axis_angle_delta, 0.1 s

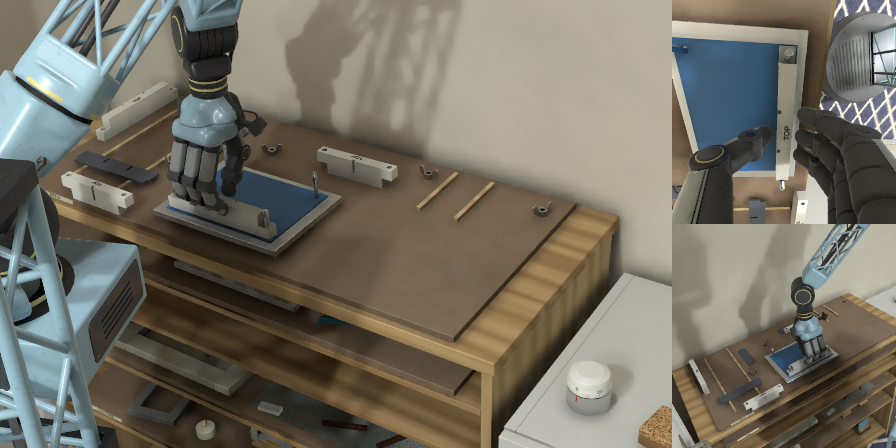R 592 -50 83, -5 3 -100, -94 34 5, 29, tips 0 -27 176, 30 25 178, 0 25 178, -30 25 178. Camera -851 -687 1010, 80 25 -54, 25 -97 -6

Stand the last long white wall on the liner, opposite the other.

position: 1.5 1.4 3.1; rotation: -0.12 0.07 -0.99 3.5; thumb: 0.0 0.0 0.0; index: 0.0 0.0 0.0; middle: 0.0 0.0 0.0; ring: 0.0 0.0 0.0
